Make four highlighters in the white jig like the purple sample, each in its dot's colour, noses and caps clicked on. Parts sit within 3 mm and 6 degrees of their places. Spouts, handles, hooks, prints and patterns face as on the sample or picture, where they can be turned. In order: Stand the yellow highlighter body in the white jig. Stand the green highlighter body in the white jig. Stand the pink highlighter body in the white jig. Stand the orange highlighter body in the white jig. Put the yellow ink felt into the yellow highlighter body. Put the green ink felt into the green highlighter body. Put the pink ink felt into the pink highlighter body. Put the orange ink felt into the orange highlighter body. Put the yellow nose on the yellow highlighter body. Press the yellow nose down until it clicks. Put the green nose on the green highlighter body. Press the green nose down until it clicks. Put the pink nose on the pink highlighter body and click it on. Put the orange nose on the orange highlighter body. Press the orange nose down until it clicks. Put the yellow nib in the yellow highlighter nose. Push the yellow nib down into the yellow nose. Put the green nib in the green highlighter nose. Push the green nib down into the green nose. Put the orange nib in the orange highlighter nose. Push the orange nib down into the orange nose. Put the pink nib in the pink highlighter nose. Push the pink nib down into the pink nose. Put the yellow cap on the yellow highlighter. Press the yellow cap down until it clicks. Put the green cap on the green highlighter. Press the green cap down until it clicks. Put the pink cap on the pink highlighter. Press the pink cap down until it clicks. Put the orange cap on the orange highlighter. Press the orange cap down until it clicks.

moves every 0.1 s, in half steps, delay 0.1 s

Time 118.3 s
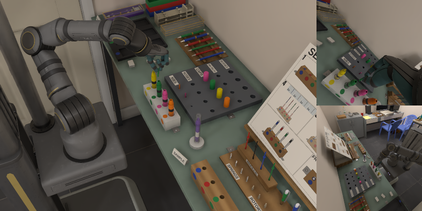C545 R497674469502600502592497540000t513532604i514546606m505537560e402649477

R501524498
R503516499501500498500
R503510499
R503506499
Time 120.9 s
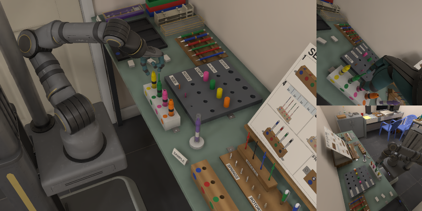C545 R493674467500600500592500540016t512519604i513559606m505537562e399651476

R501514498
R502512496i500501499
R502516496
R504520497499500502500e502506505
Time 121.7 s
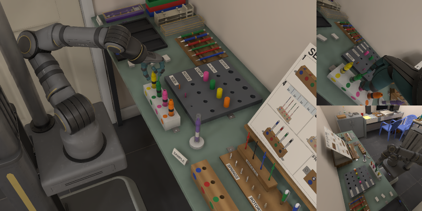C545 R493680467501600500592499540016t512519604i513559604m505537562e398653477

R503524499e503514511
hold
Ri500502501
hold
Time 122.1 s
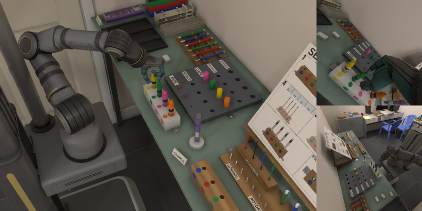C545 R493683467501600500592499540016t512519604i513559605m505537562e398655478

hold
Ri500502501
R501506498t501505500i500497501
R501502498
R509488500t500505500i500496500
R525468504t500501500
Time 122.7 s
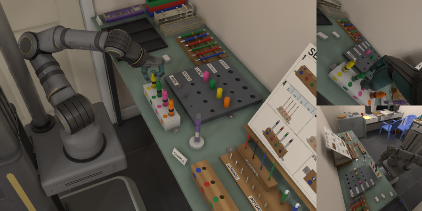C545 R493682467501600500592499540011t513523604i513556606m505537562e398655478

R547472509t500502499i500496499m500500499e545464505
R575506512m500500498e560458506
R589548515t500501500i500498500m500500501e568460508
R594574515t500501500i500499500m500500501e571464506
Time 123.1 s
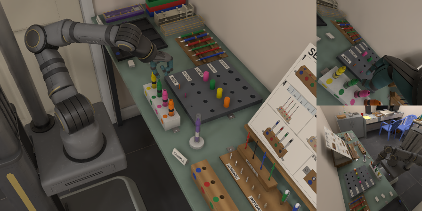C545 R502681469500600499592501540007t513525604i513553605m505537561e405649479

R585588515m500500499e570472505
R575598512m500500501e568478504
R556592509t500501500i500498500m499500500e559486504
R536576505m500500499
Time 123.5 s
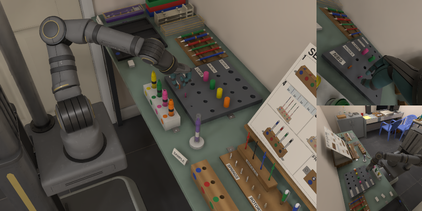C545 R517697471499600500592501540006t513525604i513552605m505537562e418643480

R517552502
Rm500500501
R501510498i500502500
R501502498
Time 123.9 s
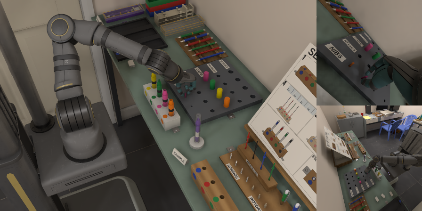C545 R520705472500600500592500540005t513526604i513551605m505537561e424642480

hold
hold
Rt499504500i500496500
hold
hold
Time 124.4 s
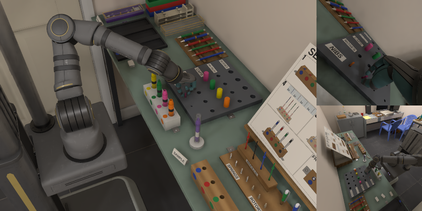C545 R520706472500600500592500540004t513527604i513551605m505537563e424642480

Rt500503500i500496500
Rt500503500i500496500
Rt500503500i500496500
Rt500503500i500495500
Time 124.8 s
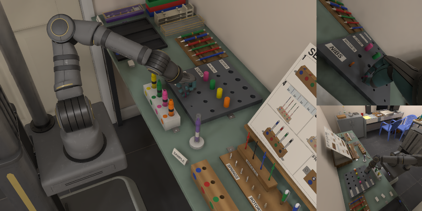C545 R520706472500600500592500540000t512531604i513547605m505537563e424642480

Rt500501499i500497499m500500499
R501482498m500500498
R501450498t501503499i501497498m500500497
R491422491t501506499i501497499e479500496
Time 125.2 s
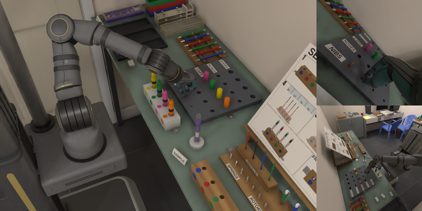C545 R520704472500600500592500540000t512530604i514544606m505537561e424642480

R474408477t501506499e471504496
R459404463e463504494
R449406455t500506499i500498499m500500499e463504492
R444412451e466504491
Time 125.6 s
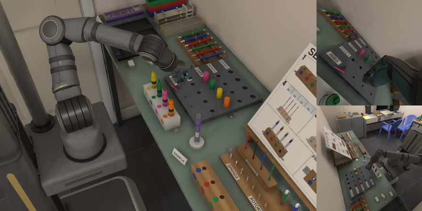C545 R515687467500600500592500540000t513532604i515541605m505537560e419642479

R441416449e471504492
R447436454t501505499i500499500m500500501e476504494
R459464465i500500501
R476490476m500500502
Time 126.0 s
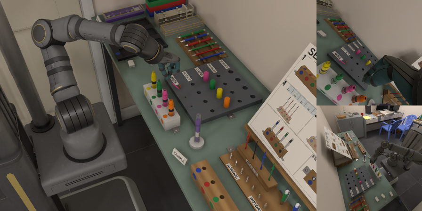C545 R504673459501600500592499540000t512532605i514541605m505537559e413643478

Rt500506499i500497499m500500501
Rm500500499
hold
Rt501504499i501498499
hold
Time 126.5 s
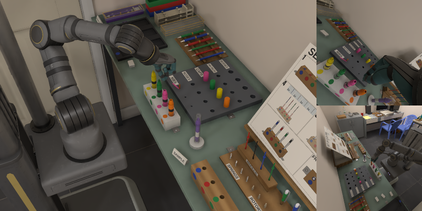C545 R502673457500600500592500540000t512534605i514542605m505537559e411643477

Rm500500501
Rt501503499i500501500
Rt500503499m500500502
Rt500503499m500500502
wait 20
Rt500504499i500500499
Rm500500499
hold
Rt501503499i500501500
Rm500500501
hold
hold
Rt500503499
hold
hold
hold
Rm500500499
hold
hold
hold
hold
hold
hold
hold
hold
hold
hold
hold
hold
hold
hold
Rt500504499i500500499
Rm500500499
hold
Rt500503499i500501500
Rm500500501
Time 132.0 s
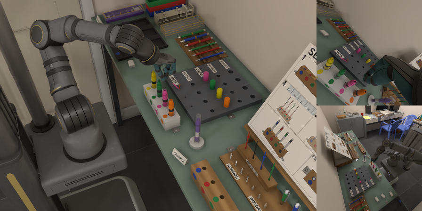C545 R502673457500600500592500540000t512533605i515542605m505537561e411643477

hold
Rt501503499
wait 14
Rm500500499
hold
hold
hold
hold
hold
hold
hold
Rt500504498m500500499
hold
hold
R508496515t501502499
R517496532t501498500i500505501m500500501
R528516551t500492500i499511501m500500502
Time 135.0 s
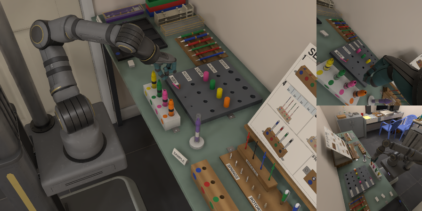C545 R503673459500600500592500540000t512533604i515542605m505537560e411643477

R532542560t500490500i499513500m500500503e504512513
R534564565t500492500e505518516
R532572564t500496500i499506499e505518516
R530578560e506516514
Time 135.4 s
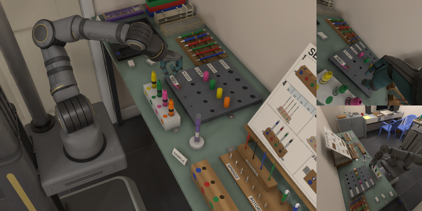C545 R508680470500600499592501540008t512524604i514553606m505537562e412645479

R530580556t500501500e509514514
R528584551i499500500e513514514
R524584544e515512515
R516574531e511510513
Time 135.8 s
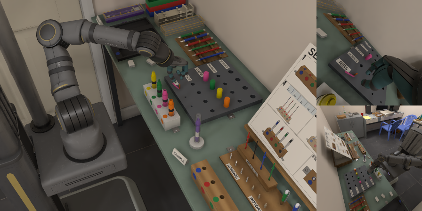C545 R513695480500600499592501540009t512524604i513555606m505537563e414648482

R510560516t501501501e509508509
R503536506
R502516501
Rt500501500
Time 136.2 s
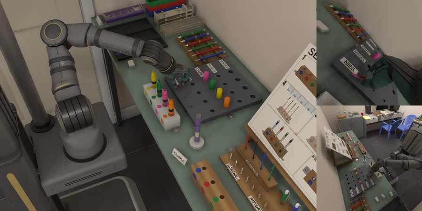C545 R515705483500600500592500540008t513525605i513554606m505537563e416650484

hold
R503498499502502501500
hold
hold
R501500498t500503500i500497500
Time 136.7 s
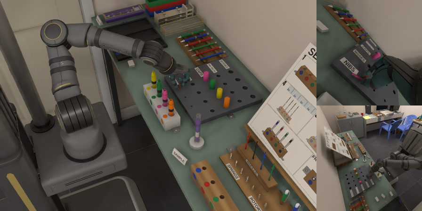C545 R515705484500600500592500539007t513526605i513554606m505537563e416650484

Rt500505500i501495500
Rt500505500i501495500
Rt500505500i501494500
Rt500505500i500495500
